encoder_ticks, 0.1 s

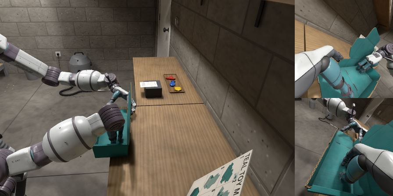R joints 58 23 -20 81 65 -94 -56, 754 -181 883, -3 -2 -100, 19 98 -3, 25, tips 21 35 153, 30 80 154, 6 81 154. L joints 51 29 -30 80 101 -51 7, 767 50 912, -26 -89 -38, -96 29 -3, 119, tips 21 14 152, 30 -127 155, 6 -130 155. Torso joints 501. Base. Camera 835 -928 1568, 8 85 -51, 100 -9 1
2706,2315,1816,2974,2786,984,1411,25,21,35,153,30,80,154,6,81,154,2627,2373,1701,2956,3202,1465,2123,119,21,14,152,30,-127,155,6,-130,155,501,0,0,2048

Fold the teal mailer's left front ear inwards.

2705,2314,1810,2966,2778,986,1410,30,22,35,153,30,86,155,6,84,156,2623,2380,1703,2962,3220,1434,2121,119,21,14,152,30,-130,153,6,-130,155,501,0,0,2048
